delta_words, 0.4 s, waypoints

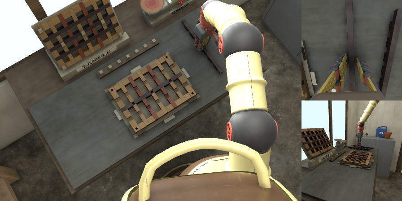R 209 1427 667, 0 100 0, 84 0 54, 28. Camera 1479, -1 96 28, 100 1 0

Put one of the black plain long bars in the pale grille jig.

R right 0 tipaway 0 close 28
